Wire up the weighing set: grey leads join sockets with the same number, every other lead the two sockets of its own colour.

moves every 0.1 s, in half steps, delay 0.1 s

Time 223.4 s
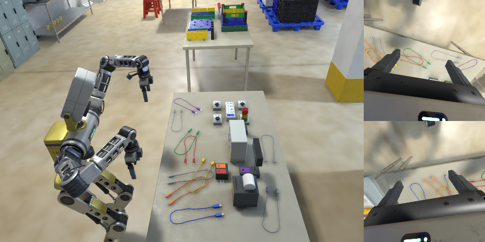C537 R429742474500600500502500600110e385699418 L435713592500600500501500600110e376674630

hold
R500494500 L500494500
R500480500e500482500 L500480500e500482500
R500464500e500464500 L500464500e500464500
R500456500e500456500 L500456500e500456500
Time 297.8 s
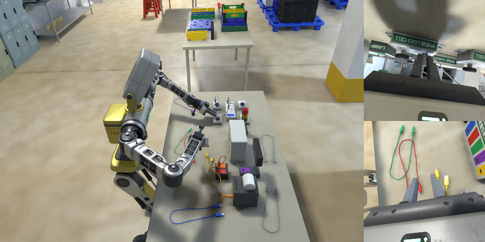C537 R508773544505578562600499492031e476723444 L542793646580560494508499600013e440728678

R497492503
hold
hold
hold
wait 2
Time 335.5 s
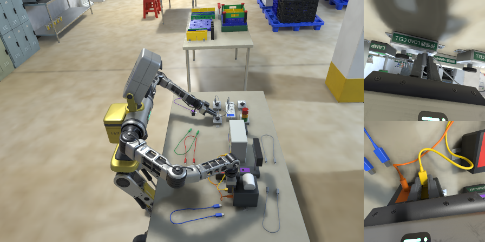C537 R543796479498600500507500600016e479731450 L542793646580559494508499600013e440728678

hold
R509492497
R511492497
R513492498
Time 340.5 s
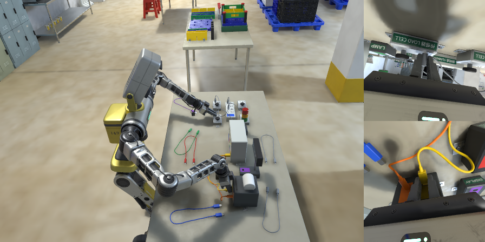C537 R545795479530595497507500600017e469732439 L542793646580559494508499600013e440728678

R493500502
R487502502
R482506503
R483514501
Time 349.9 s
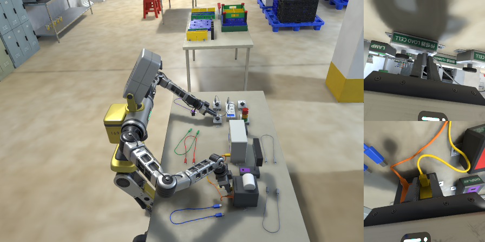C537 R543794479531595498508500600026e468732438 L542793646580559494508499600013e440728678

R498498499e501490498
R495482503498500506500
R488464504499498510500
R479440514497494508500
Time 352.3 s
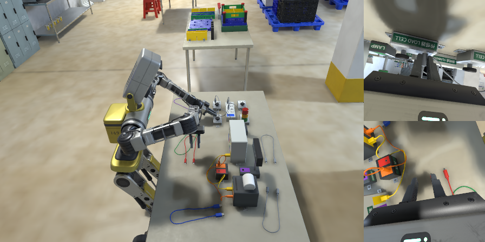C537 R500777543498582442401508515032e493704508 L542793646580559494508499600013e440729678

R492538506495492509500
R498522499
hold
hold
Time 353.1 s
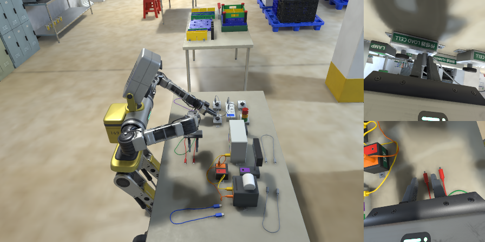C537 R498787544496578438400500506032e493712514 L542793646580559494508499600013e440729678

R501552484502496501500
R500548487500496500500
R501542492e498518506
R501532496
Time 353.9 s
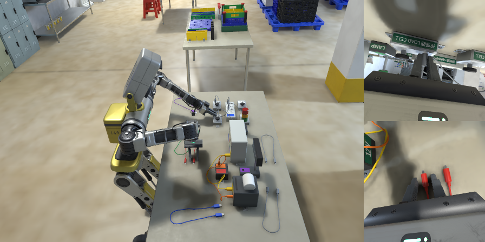C537 R498802540498579438400500504032e493720513 L542793646580559494508499600013e440729678

hold
hold
hold
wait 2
R499484502
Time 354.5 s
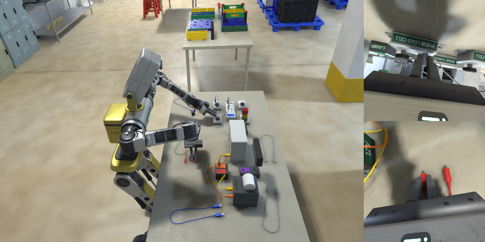C537 R498802540498579439400500503012e493720513 L542793646580559494508499600013e440729678

R501462503503500499500
R508436501511502491500
R513420498525504483500
R520416492535508478500
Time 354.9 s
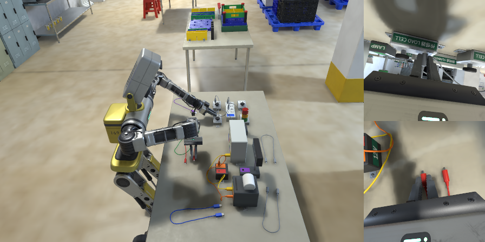C537 R498796541499580440400501503012e494714510 L542793646580559494508499600013e440729678

R526420485540510475500e495422401
R533428477544510475500
R535438472547512473500
R539450465548512476500
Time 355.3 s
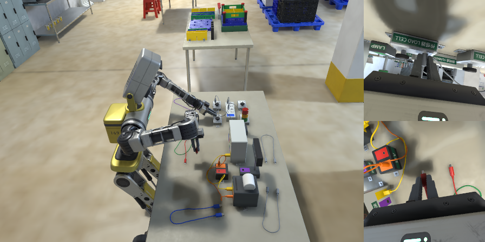C537 R503779539511592463402517512012e493699489 L542793646580559494508499600013e440729678

R542460461549512478500
R546470456551512481500
R547480453552512484500
R548488451554512484500e427538383
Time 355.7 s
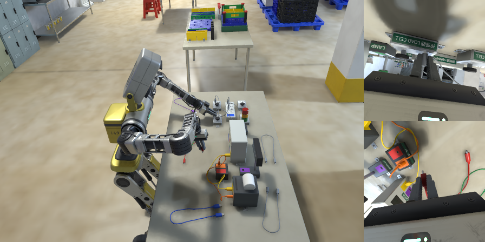C537 R513768530528596501408526531012e484697460 L542793646580559494508499600013e440729678

R551496449553512486500
R549506449554510490500
R549514449553508492500
R546528450551508494500
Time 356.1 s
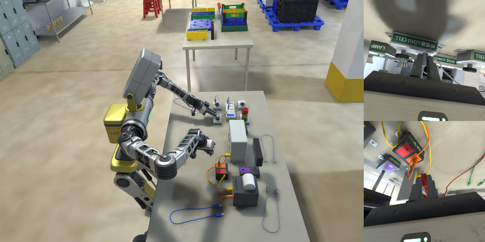C537 R523767519538586535414519547012e468707438 L542793646580559494508499600013e440729678

R542542455548506495500
R530550468540504494500
R516550482529504495500
R508542494518502497500
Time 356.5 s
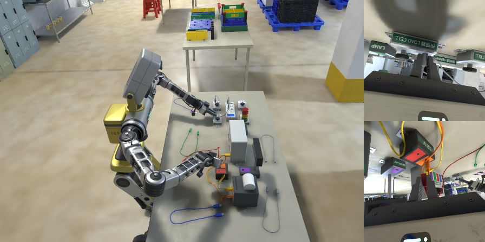C537 R532775510543567560417504555012e457720429 L542793646580559494508499600013e440729678

R503530497
R500516500
hold
hold
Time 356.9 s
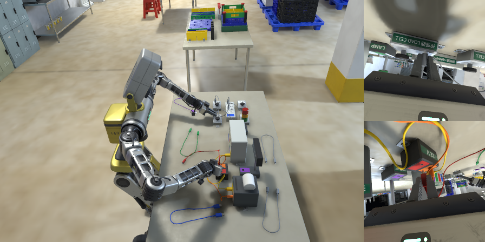C537 R533782509545562565417501556012e456725429 L542793646580559494508499600013e440729678

R500500500
R500502500
R500504500502500501500
R500508500
R500510500
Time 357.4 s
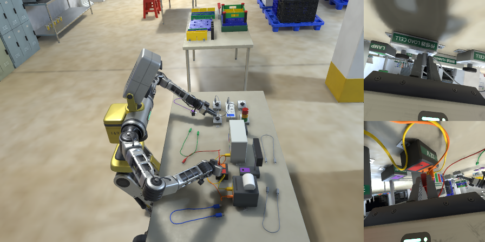C537 R533782509544562565417501556012e456725429 L542793646580559494508499600013e440729678

R502510501
R500510500
R500510500
R500512500
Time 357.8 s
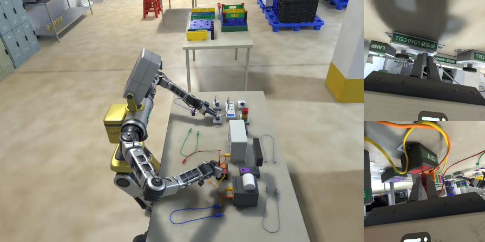C537 R533784509544562565417500556012e456726429 L542793646580559494508499600013e440729678

R500512500
R501510498
R499512497e502498501
R499516497
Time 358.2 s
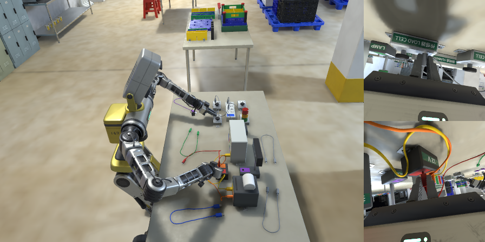C537 R533786509545561566417500556012e457727430 L542793646580559494508499600013e440729678

R498518499
R497522497
R497524497
R495524496499500504500
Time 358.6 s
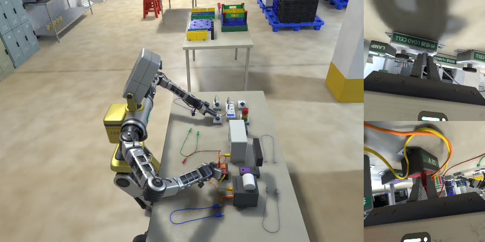C537 R533787509545560566417501556012e457727430 L542793646580559494508499600013e440729678

R495524496
R495530496
R493532496
R493534496
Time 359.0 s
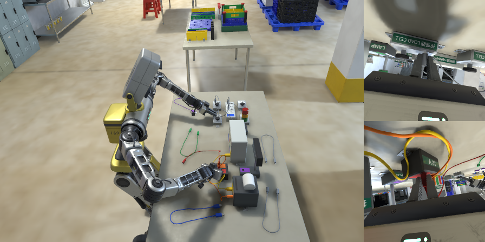C537 R533788509546559567417501556012e456729430 L542793646580559494508499600013e440729678

hold
hold
R496518499
R500502500
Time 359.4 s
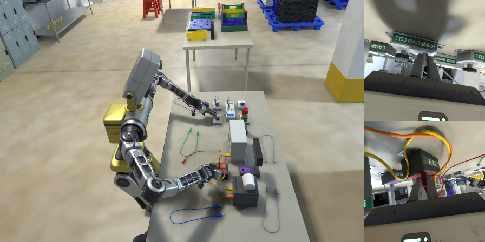C537 R533788509546558567417501556012e456729430 L542793646580559494508499600013e440729678

R500500500
R500500500497500501511
hold
hold
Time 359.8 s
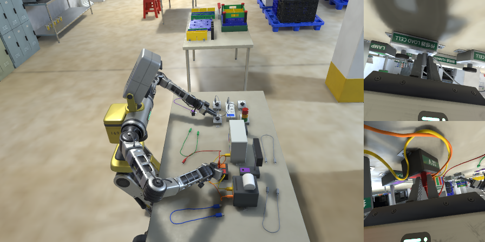C537 R533788509545561565417500556023e457728430 L542793646580559494508499600013e440729678

hold
R498496499
R491486491503500499500
R481474481506500496500
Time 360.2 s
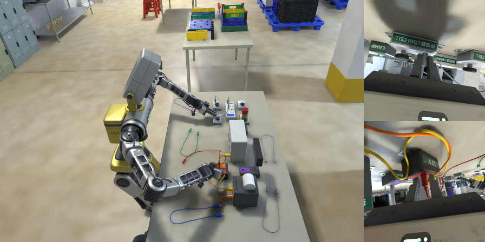C537 R533787509545561565417500556023e457727430 L542793646580559494508499600013e440729678

R467456479501500498500
R458444486491500503509
R458450507480498510500
R460468527472498516500e522454505
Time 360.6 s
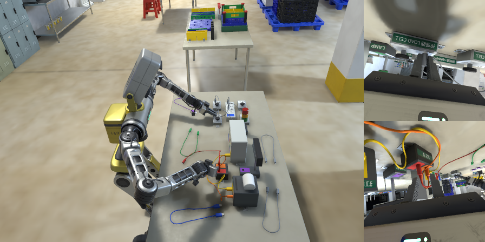C537 R525777505545563564417502556032e449723425 L542793646580559494508499600013e440729678

R461480542461498523500e555454525
R463488549451500526500
R462494551448500529500
R460496552448498529500
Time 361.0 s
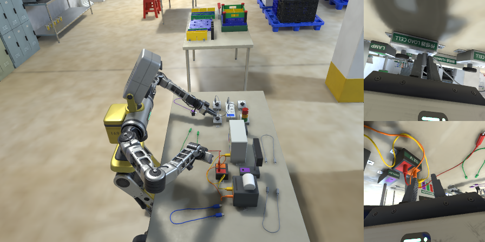C537 R517773514532586541416505554032e459714430 L542793646580559494508499600013e440729678

R454498556450496530500
R451500564452494530500
R448502573455494527500e587460638
R446506579456492525500e573470649
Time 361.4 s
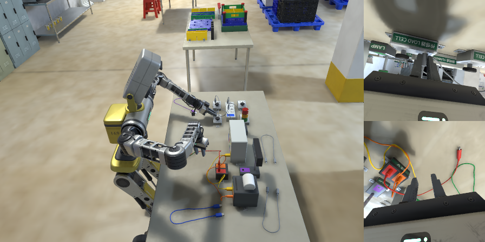C537 R507773527510599507413505550032e480704451 L542793646580559494508499600013e440729678

R448512575456494525500e557486658
R450516568453494527500
R453522560451494528500
R455528554453496528500
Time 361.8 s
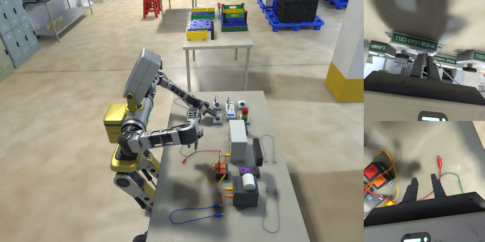C537 R496775542492596473410505544032e493700484 L542793646580560494508499600013e440729678

R459538541458496526500
R466546527465498522500
R478544510479498514500
R488534498489500507500
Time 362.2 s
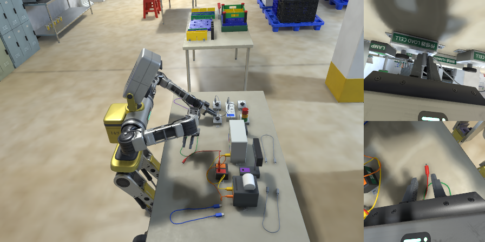C537 R489782550477582448409501541032e493711511 L542793646580559494508499600013e440729678

R496518494497500503500
R499506497
hold
hold
R494516487500504500500
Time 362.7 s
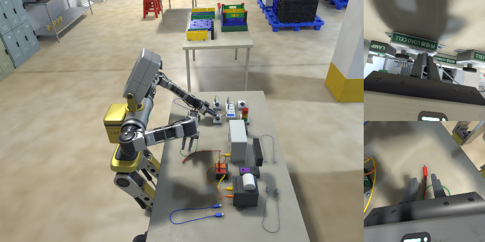C537 R487787549474579444409500541032e493715514 L542793646580559494508499600013e440729678

R488532473500506500500
R485542468500508500500e506512475
R485544470500508500500
R489542477500506500500
